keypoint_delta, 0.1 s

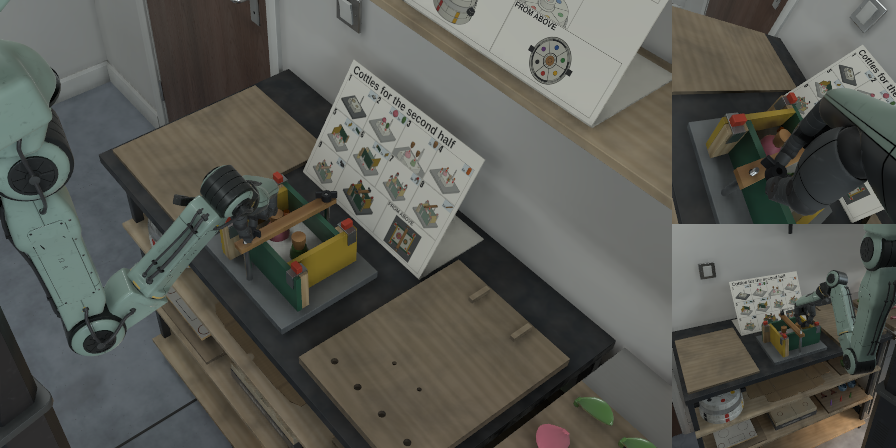R -167 1250 1168, 2 100 2, 25 -2 97, 7, tips 20 37 148, 22 72 151, 8 54 76, -13 51 67. Camera 1434, 0 73 69, 100 0 0

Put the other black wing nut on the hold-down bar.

R487510506500500509495500496t501510498i502489497m500500500r500500500
